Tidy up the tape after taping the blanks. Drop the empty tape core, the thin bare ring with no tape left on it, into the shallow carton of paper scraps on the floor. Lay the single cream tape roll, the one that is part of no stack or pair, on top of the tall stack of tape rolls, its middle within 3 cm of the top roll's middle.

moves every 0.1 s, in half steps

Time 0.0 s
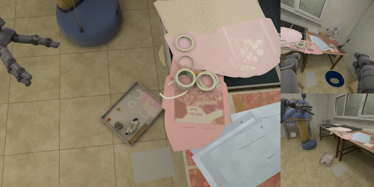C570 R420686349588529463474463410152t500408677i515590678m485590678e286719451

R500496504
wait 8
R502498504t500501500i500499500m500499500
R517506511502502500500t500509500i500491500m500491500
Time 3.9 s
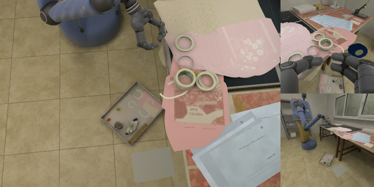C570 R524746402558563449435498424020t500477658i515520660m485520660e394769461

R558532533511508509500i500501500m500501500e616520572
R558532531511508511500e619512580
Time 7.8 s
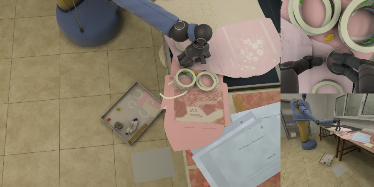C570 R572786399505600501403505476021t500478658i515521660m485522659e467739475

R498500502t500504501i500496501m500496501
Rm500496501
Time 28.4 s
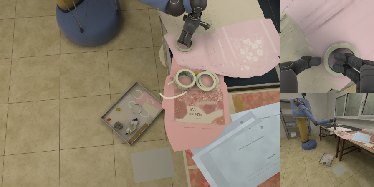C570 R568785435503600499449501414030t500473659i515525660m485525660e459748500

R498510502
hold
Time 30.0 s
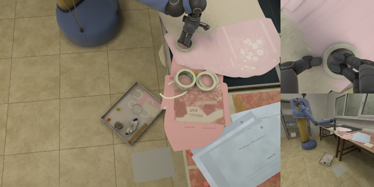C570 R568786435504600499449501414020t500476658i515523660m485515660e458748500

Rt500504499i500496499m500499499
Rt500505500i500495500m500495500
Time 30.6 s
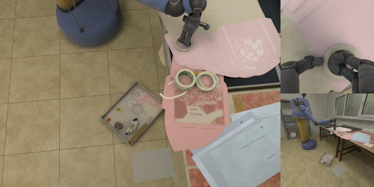C570 R568786435504600499449501414015t500480659i515521660m485513660e459748500

Rt500507496i500492497m500494496
hold
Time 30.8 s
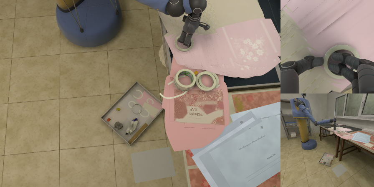C570 R568786435504600499449501414013t500481658i515519660m485513660e459748500

R500498504
R500486504m500494498e512490499
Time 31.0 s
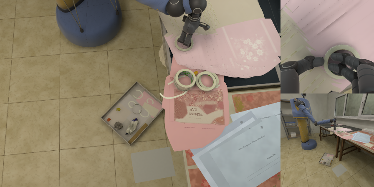C570 R568786435504600499449501414011t500481657i515518659m485513659e459748500

R500470504
R500448502i500495498
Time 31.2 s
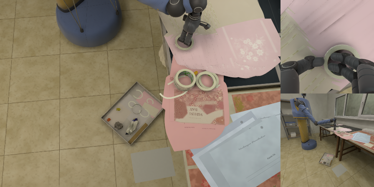C570 R568783435504600499449501414011t500481658i515518659m485513660e460747501

R498438502
R500436504
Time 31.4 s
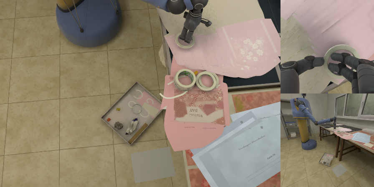C570 R568777435504600499449501414011t500481658i515518659m485513660e462746502

R500450504
R500472500
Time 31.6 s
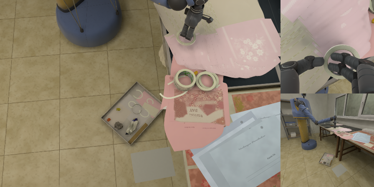C570 R568771435504600499449501414011t500481658i515518659m485513660e464745503

R500488500
hold
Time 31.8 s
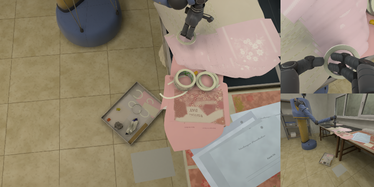C570 R568770435504600499449501414011t500481658i515518659m485513660e464744503

hold
R498498504
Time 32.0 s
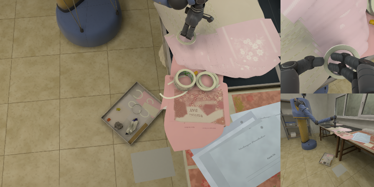C570 R568770435504600499449501414011t500481658i515518659m485513660e464744503

hold
R499498488500502502500
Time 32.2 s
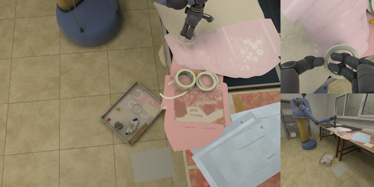C570 R568771435504600499449501414011t500481658i515518659m485512660e464744503

R500496464500504502500
R498496436500506500500
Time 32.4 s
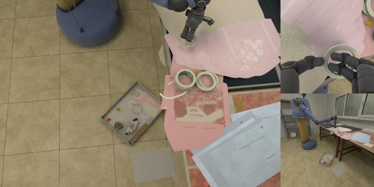C570 R568770430503600499447501415011t500481658i515518659m485512660e465743500

R497496418500508500500
R499494406500510502500
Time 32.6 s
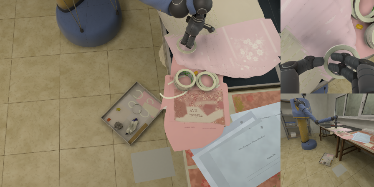C570 R568771420502600499444501417011t500481658i515518659m485512660e465740493

R497494404500510502500
R497494402500510500500
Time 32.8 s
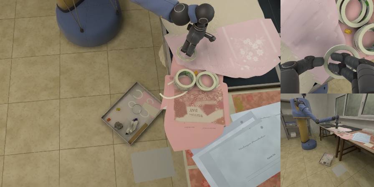C570 R568770409501600500441501419011t500481658i515518659m485512660e466735485

R497494402500510500500
R499494402498512500500
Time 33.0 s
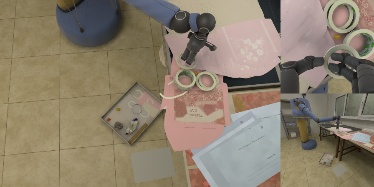C570 R568770398501600501438501421011t500481658i515518659m485512660e466729477

R499494404498512500500
R497504418498508500500
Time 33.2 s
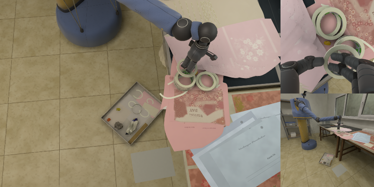C570 R567770387500600500435500424011t500481658i515518659m485512660e467723468

R497516440498506500500
R498524466e500462458
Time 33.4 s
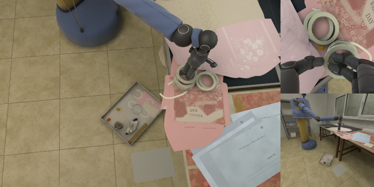C570 R567773382499600500433500425011t500481658i515518659m485512660e467718463

R499524488
R500516502
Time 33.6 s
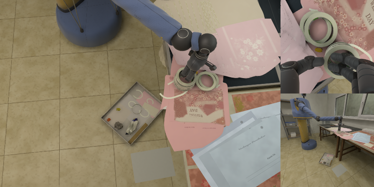C570 R567776381499600500434500425011t500481658i515518659m485512660e466716460

hold
hold
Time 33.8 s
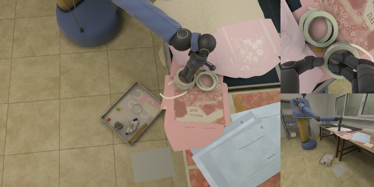C570 R567777381500600500434500425011t500481658i515518659m485512660e466716460

hold
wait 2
R500496506
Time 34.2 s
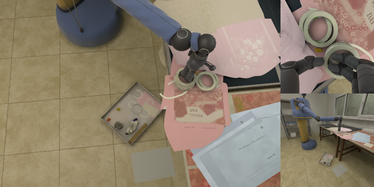C570 R567777381500600500434500425011t500481658i515518659m485512660e466717460

hold
hold
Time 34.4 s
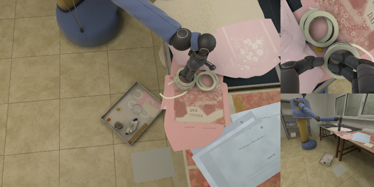C570 R567777381500600500434500425011t500481658i515518659m485512660e466717461

hold
Rt500504498i500496498m500496498
Rt500501500i500499500m500499500
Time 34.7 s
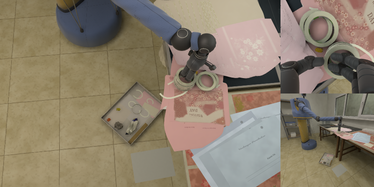C570 R567777381500600500434500425011t500481658i515518659m485513660e466717461

Rt500499500i500501500m500501500
Rt500498500i500503500m500503500
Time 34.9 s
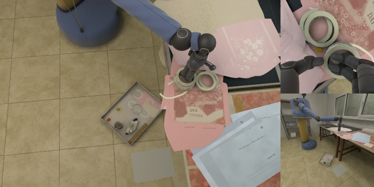C570 R567777381500600500434500425014t500480658i515518660m485514660e466717461

Rt500496500i500504500m500504500
Rt500495500i500506500m500507500
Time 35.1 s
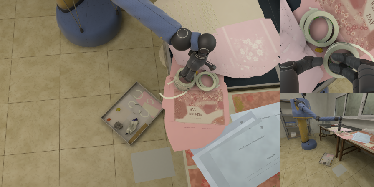C570 R567777381500600500434500425018t500478658i515521660m485516660e466717461

Rt500494500i500506500m500510500
Ri500504500
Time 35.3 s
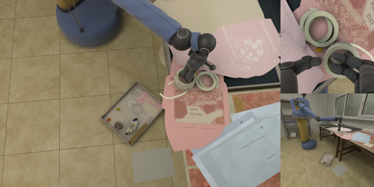C570 R567777381500600500434500425026t500474658i515525660m485522660e466717461

hold
hold
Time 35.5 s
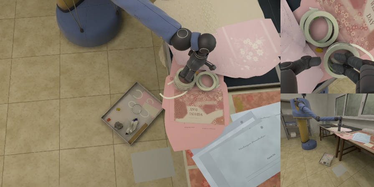C570 R567777381500600500434500425030t500473658i515525660m485525660e466717461

R498490504m500501500
R498476504
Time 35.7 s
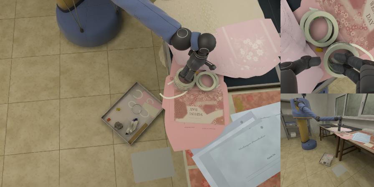C570 R567776381500600500434500425030t500473658i515526660m485525660e466717461

R498456504t500495501i500505501m500505500
R494436508496500496500t500490504i500513507m500514507
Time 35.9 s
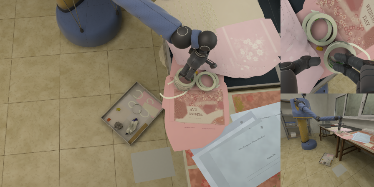C570 R567770381500600499433500425035t500470659i515528660m485528661e466717461

R485428517491500490500t500486512i500517516m500517516
R471442528485498483500t500477517i500525516m500525516
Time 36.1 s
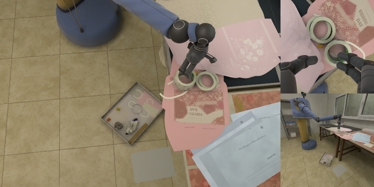C570 R565763383505600495433500425058t500460667i515541672m485541672e465721465

R462458534479498477500t500475513i500527510m500527510
R454470539476498473500t500478506i500520503m500520503
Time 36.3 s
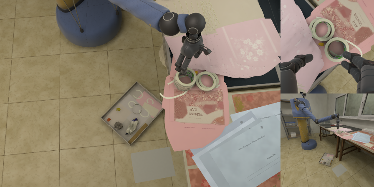C570 R561759386515598487434500425092t500443676i515558678m485558678e460732472

R454476541476498471500
R454480539476498473500i500505500e433582556
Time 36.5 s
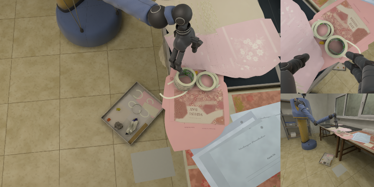C570 R557757389523595480434500424105t500436677i515564678m485564678e453743479

R456480539476498473500t500497499m500502500e424574546
R456480539476498471500t500498500e412572539
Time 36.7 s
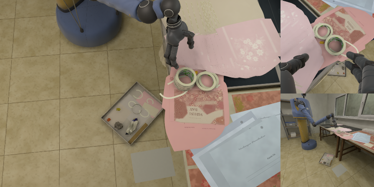C570 R552754394535589470435500424109t500434676i515566678m485565678e445751485

R454480539476498471500
R456480537476498473500
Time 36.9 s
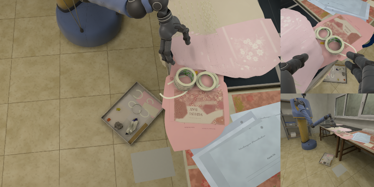C570 R547752397544582463435500424110t500433676i515566678m485565678e434759488

R460482534479498475500
R469486528483498479500
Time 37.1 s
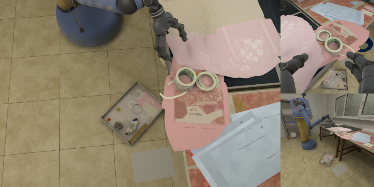C570 R544750400549576458435499424110t500433676i515566678m485565678e421764488

R481490519489498485500
R493496510
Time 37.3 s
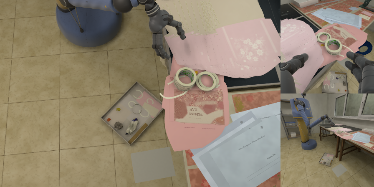C570 R542749402553572455436500423110t500433676i515566678m485565678e412767486

R498498506498498498500
hold
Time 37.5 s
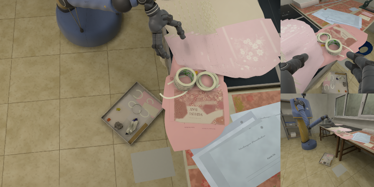C570 R542749402554571455436500423110t500433676i515566678m485565678e411767486

hold
hold
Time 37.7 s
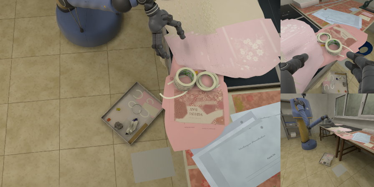C570 R542749402554571455436500423110t500433676i515566678m485565678e410767486

hold
hold
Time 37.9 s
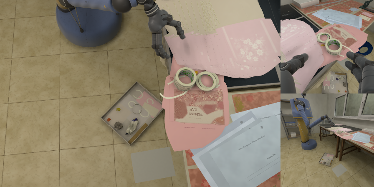C570 R542749402554571455436500423110t500433676i515566678m485565678e411767486

hold
hold
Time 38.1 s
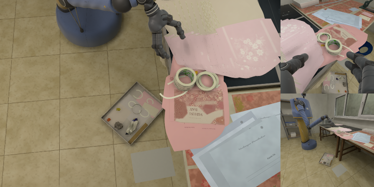C570 R542749402554571455436500423110t500433676i515566678m485565678e411767486

hold
hold
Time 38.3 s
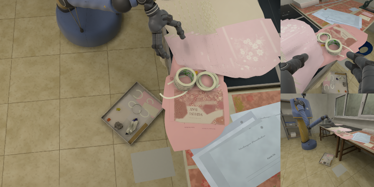C570 R542749402554571455436500423110t500433676i515566678m485565678e411767486

hold
hold
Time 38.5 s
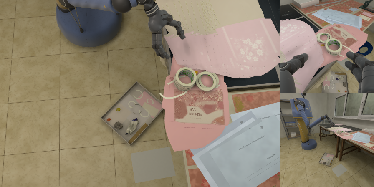C570 R542749402554571455436500423110t500433676i515566678m485565678e411767486

done
